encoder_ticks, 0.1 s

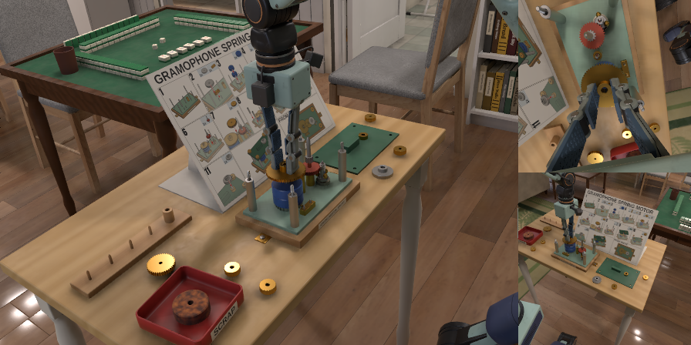R joints -33 32 -51 105 29 57 75, 493 -61 125, 0 -1 -100, -96 28 0, 21. Torso joints 281. Camera 189 698 611, 36 -77 -53, -92 -37 -10
1677,2410,1462,3248,2373,2694,2905,21,281

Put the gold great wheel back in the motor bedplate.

1677,2411,1464,3251,2375,2690,2905,12,281
